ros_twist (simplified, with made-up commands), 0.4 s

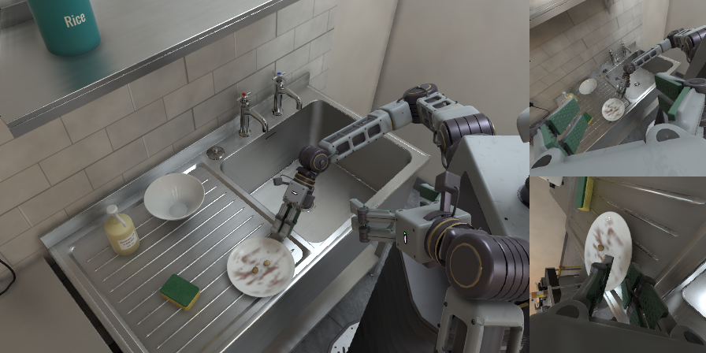R 471 -243 343, 40 63 -67, -34 -58 -74, 26. L 321 64 859, 24 -80 -55, -96 -28 -1, 112. Camera 523 494 1414, 0 -66 -75, -100 -1 1

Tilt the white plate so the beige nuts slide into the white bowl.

right_twist: {linear: {x: 0.006, y: 0.008, z: -0.016}, angular: {x: 0.03, y: 0.02, z: 0.01}}
right_gripper: {position: 0.026}
left_twist: {linear: {x: 0.000, y: 0.001, z: 0.000}, angular: {x: 0.00, y: 0.00, z: 0.00}}
left_gripper: {position: 0.112}
